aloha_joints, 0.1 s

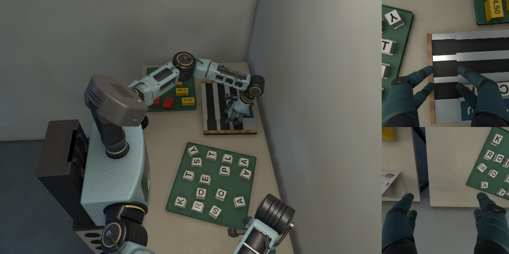R joints 120 60 -96 106 111 -106 -42, 427 -262 302, 0 0 -100, 0 100 0, 112, tips 19 -66 131, 19 66 131, -19 66 131, -19 -66 131. L joints 89 50 -100 70 97 -100 -77, 479 367 81, -37 5 -93, 12 99 1, 42, tips 19 29 131, 19 -29 131, -19 -29 131, -19 28 131. Torso joints 685. Base. Camera 225 -491 1162, 5 60 -80, 100 -8 0
[1.545, 0.875, -1.746, 1.220, 1.697, -1.754, -1.352, 0.38, 0.019, 0.029, 0.131, 0.019, -0.029, 0.131, -0.019, -0.029, 0.131, -0.019, 0.028, 0.131, 2.102, 1.050, -1.667, 1.851, 1.931, -1.846, -0.733, 1.00, 0.019, -0.066, 0.131, 0.019, 0.066, 0.131, -0.019, 0.066, 0.131, -0.019, -0.066, 0.131, 0.685, 0.000, 0.000, 0.000]

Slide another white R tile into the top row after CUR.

[1.531, 0.904, -1.719, 1.483, 1.719, -1.745, -1.158, 0.38, 0.019, 0.029, 0.131, 0.019, -0.029, 0.131, -0.019, -0.029, 0.131, -0.019, 0.029, 0.131, 2.100, 1.051, -1.668, 1.853, 1.929, -1.843, -0.733, 1.00, 0.019, -0.066, 0.131, 0.019, 0.066, 0.131, -0.019, 0.066, 0.131, -0.019, -0.066, 0.131, 0.685, 0.000, 0.000, 0.000]
